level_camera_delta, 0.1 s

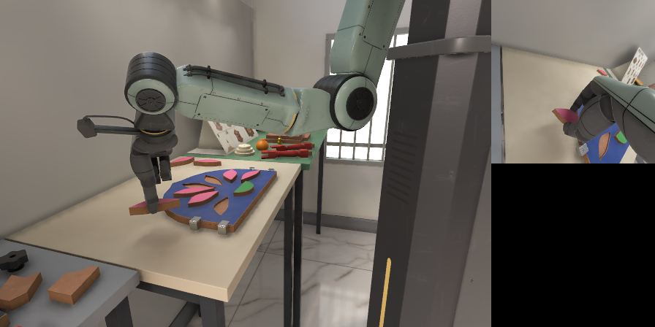R -202 232 541, 0 100 0, -38 0 92, 14, tips 20 33 149, 20 79 150, 9 54 76, -13 52 67. Base. Camera 302, -1 28 96, 100 4 0

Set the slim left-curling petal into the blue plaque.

R533501518500470500486t501509498i501491498m500500500r500500500 B500500500
